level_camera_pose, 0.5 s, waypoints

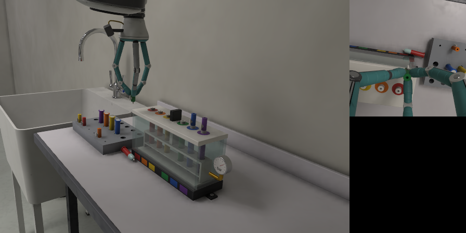R -110 195 826, 0 100 1, -29 -1 96, 7, tips 0 -10 198, 8 5 198, -9 5 198. Base. Camera 411, 2 30 95, 100 -5 0
R472549456500600501471499596007t500500500i500500500m500500500 B500500500

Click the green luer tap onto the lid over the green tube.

R501541440500600500471500596000t500513495i485489493m516490493
